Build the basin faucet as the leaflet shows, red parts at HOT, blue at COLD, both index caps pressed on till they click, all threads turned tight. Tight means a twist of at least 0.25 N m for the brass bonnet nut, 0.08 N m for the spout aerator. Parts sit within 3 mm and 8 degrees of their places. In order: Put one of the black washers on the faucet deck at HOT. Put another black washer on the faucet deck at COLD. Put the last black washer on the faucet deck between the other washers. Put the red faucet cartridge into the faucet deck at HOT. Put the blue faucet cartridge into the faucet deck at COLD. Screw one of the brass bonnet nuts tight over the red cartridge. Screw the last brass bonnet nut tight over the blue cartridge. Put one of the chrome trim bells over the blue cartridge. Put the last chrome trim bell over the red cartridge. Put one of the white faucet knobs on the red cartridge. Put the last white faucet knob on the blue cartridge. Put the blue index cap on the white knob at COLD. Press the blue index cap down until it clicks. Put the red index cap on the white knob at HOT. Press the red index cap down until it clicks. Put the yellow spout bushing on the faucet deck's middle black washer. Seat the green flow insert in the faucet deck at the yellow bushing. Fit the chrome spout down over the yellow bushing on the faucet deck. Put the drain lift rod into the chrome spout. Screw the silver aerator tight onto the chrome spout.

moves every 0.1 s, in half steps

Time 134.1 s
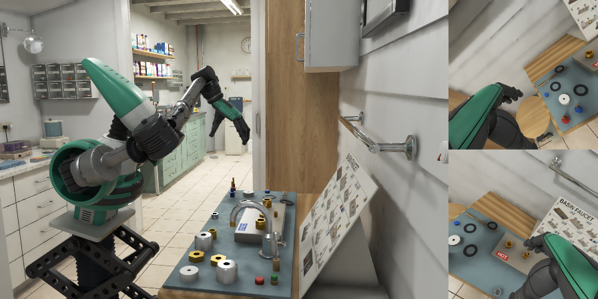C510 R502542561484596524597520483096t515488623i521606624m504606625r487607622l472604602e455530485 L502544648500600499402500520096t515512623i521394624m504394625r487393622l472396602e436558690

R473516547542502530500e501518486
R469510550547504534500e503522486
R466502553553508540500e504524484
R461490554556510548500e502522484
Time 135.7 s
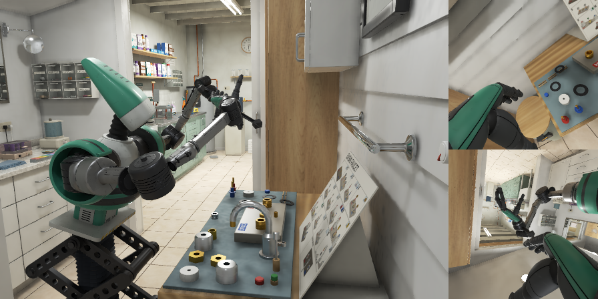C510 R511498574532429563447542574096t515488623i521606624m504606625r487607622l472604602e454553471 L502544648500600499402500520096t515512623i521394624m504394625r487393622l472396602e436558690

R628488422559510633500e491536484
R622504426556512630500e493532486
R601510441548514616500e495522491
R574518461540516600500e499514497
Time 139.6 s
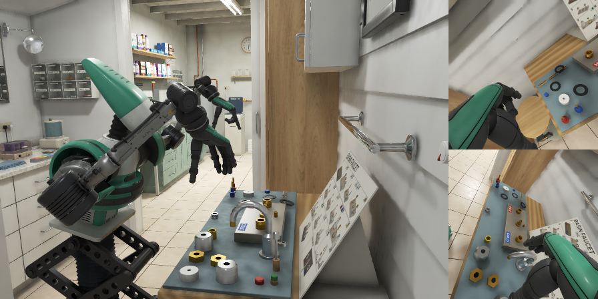C510 R488553475500600500558500582096t515488623i521606624m504606625r487607622l472604602e414557441 L502544648500600499402500520072t515512623i515395624m506456581r490460579l478461582e436559690

Ll500500480
Lm500500498r500499497l501500496
Ll501500498
Lr500500499l501500498
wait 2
Ll500500499
Ri501500500r500489501l500498501
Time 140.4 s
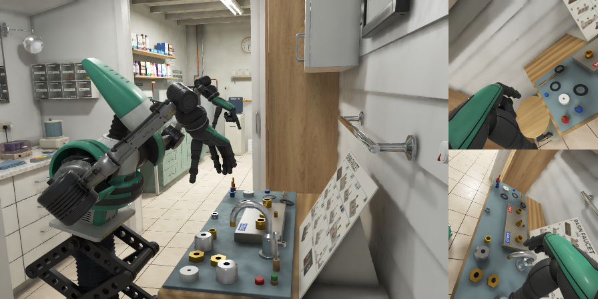C510 R488553475500600500558500582096t515488623i521606624m504606625r487607622l472604602e414557441 L502544648500600499402500520072t515512623i515395624m506456574r490460566l479461560e436559690

Ri502500500m501500500r500458494l502476507
Ri502500500m502500500r502437467l506446496
Rm502500500r503449448l507439468
Rl504463454
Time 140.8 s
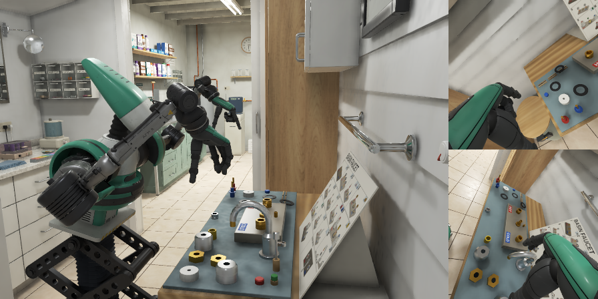C510 R488553475500600500558500582096t515488623i523606624m506606625r489543591l477550598e414557441 L502544648500600499402500520072t515512623i515395624m506456574r490460566l479461560e436559690

Rl502489463
Rl500500484
Rr500501495l501500495
Rl500500498
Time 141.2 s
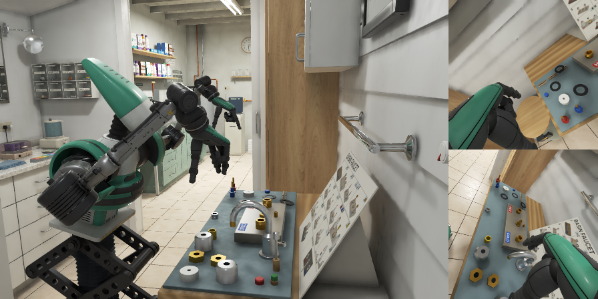C510 R488553475500600500558500582096t515488623i523606624m506606625r490540570l479539561e414557441 L502544648500600499402500520072t515512623i515395624m506456574r490460566l479461560e436559690

hold
hold
hold
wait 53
R501528496t500503501i501494501m500497500 L513520490497510501500t500497501i500508502
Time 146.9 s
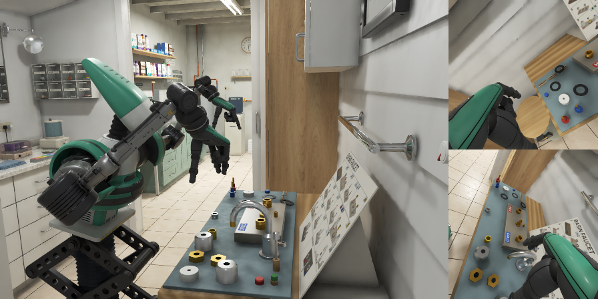C510 R488553475500600500558500582096t515488623i523605624m506606625r490540566l479539560e414557441 L502544648500600499402500521072t515512623i515395624m506456574r490460566l479461560e436559690

R504558491t500508501i501489501m500492500 L530542480494520504500t500492502i500514502
R507588483502500501500t500512501i500486501m500488500 L545566468491526505500t500489501i500516497
R509598482t500512500i500488500m500488500 L556578462491526505500t500488500i500512493
R507606481t500511500i500489500m500488500 L560588457491526505500t500491498i500506493
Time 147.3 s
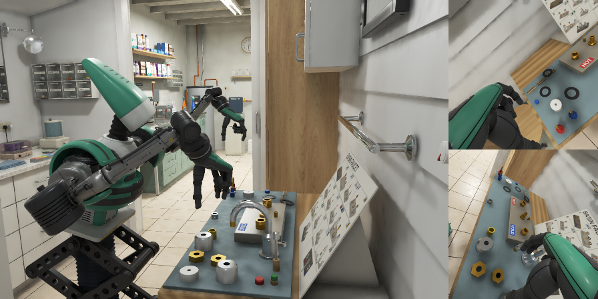C510 R490571472500600500558500582075t515501624i524589626m506593625r490540566l479539560e408561439 L512558641495600494407498538049t515499624i515414620m506456574r490460566l479461560e438562689

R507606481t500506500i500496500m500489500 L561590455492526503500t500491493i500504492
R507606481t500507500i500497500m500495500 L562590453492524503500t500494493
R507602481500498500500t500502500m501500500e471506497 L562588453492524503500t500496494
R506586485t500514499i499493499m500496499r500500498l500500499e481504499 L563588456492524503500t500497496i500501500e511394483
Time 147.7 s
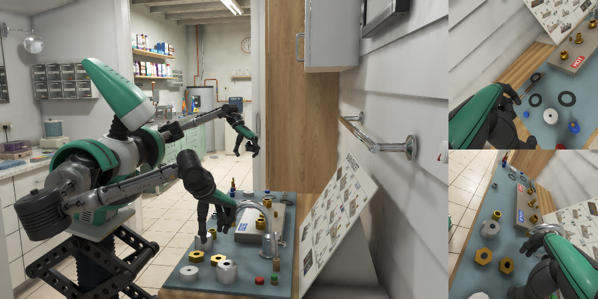C510 R491592468499600500557500582062t515508624i524584625m506586625r490540566l479539560e401564438 L523576632490599491416497554039t516491617i515417614m506456574r490460566l479461560e437552689

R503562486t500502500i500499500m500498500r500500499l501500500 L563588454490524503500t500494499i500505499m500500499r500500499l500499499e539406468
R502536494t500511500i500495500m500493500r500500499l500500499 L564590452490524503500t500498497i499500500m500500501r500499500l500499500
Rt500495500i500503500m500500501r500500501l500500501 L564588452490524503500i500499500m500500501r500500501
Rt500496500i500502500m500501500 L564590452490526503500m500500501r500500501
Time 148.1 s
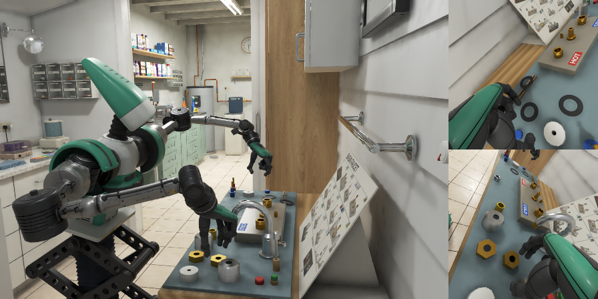C510 R492598467500600500557500582053t515514624i523582625m506582625r490540566l478539560e400565438 L535594623484598487426497567036t516488614i515418614m506456575r490460566l479461560e448537681

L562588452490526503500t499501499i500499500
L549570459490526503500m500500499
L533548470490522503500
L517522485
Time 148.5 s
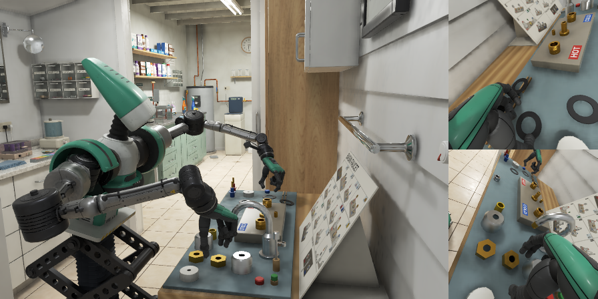C510 R492598467500600500557500582058t515510624i523583625m506584625r490540566l478539560e400565438 L545607616479597484438499578037t515489613i515418614m506456574r490460566l479461560e464540671

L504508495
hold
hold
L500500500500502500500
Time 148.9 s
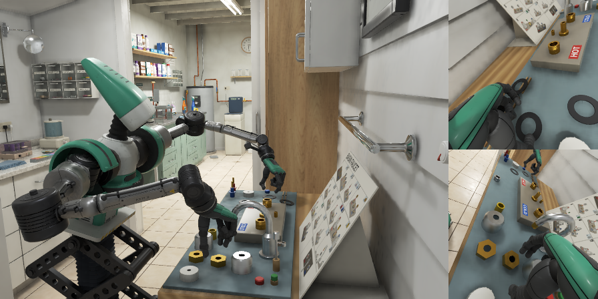C510 R492598467500600500557500582058t515510624i523583625m506584625r490540566l478539560e400565438 L545607616480597484438500579037t515489613i515418614m506456574r490460566l479461560e465541670

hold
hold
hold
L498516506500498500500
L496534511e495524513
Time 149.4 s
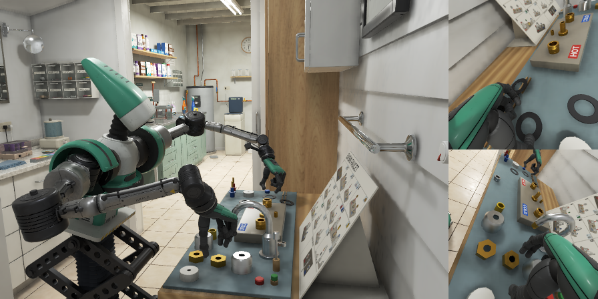C510 R492598467500600500557500582058t515510624i523583625m506584625r490540566l478539560e400565438 L545608616480597484439500579037t515489613i515418614m506456574r490460566l479461560e466541670

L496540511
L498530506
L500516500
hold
